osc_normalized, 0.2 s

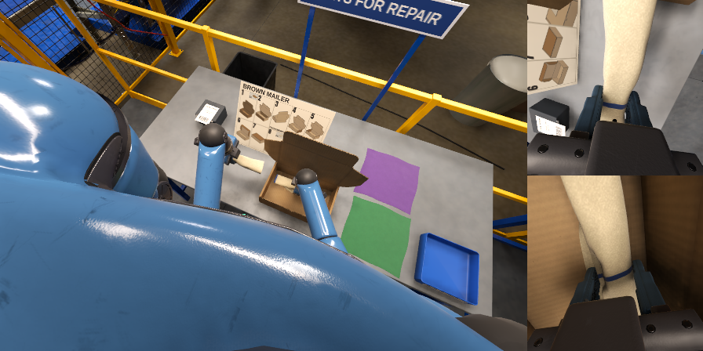R 448 4 23, 22 0 -98, 98 1 22, 45. L 385 293 208, 26 0 -97, -97 -1 -26, 32. Base. Camera 84 25 913, 36 17 -92, 42 -91 0

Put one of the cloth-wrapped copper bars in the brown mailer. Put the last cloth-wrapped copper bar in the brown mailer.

[0.000, 0.000, 0.076, 0.000, 0.000, 0.000, 0.03, 0.001, 0.001, 0.080, 0.000, 0.000, 0.000, 0.52, 0.000, 0.000, 0.000]
